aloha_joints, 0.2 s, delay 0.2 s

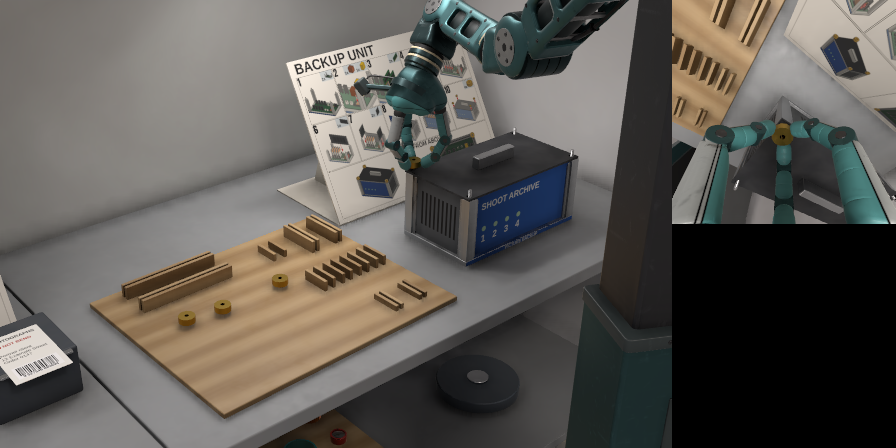R joints -9 40 52 38 -107 72, 541 142 146, 0 0 -100, 56 -83 0, 21, tips 0 -20 150, 15 9 150, -16 9 150. Torso joints 812. Base. Camera -926 557 816, 87 -17 -46, -19 -98 -1
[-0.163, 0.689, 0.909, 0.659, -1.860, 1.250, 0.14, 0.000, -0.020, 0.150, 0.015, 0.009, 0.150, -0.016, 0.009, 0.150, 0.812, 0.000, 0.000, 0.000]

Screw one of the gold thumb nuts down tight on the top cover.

[-0.166, 0.676, 0.931, 0.666, -1.849, 1.279, 0.03, 0.000, -0.008, 0.145, 0.000, 0.000, 0.141, 0.000, -0.001, 0.141, 0.812, 0.000, 0.000, 0.000]
